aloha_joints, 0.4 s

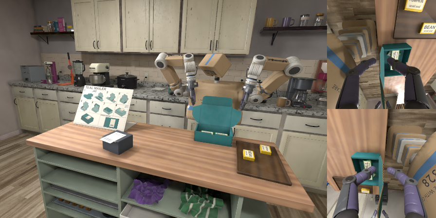R joints 150 28 -96 119 -67 49 14, 284 -128 202, 6 19 -98, -100 0 -6, 25, tips 0 -21 146, 0 21 146. L joints 154 35 -101 123 -68 50 9, 283 171 203, 7 -19 -98, 100 1 7, 25, tips 0 21 146, 0 -21 147. Torso joints 388. Base. Camera 1430 27 468, -92 -29 -27, -31 95 3
[2.691, 0.614, -1.760, 2.143, -1.182, 0.880, 0.156, 0.20, 0.000, 0.021, 0.146, 0.000, -0.021, 0.147, 2.618, 0.487, -1.672, 2.078, -1.174, 0.847, 0.251, 0.20, 0.000, -0.021, 0.146, 0.000, 0.021, 0.146, 0.388, 0.000, 0.000, 0.000]

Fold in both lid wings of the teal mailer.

[2.600, 0.608, -1.753, 2.229, -1.130, 0.758, 0.238, 0.20, 0.000, 0.022, 0.146, 0.000, -0.021, 0.147, 2.531, 0.473, -1.672, 2.156, -1.130, 0.727, 0.313, 0.20, 0.000, -0.022, 0.146, 0.000, 0.021, 0.146, 0.388, 0.000, 0.000, 0.000]
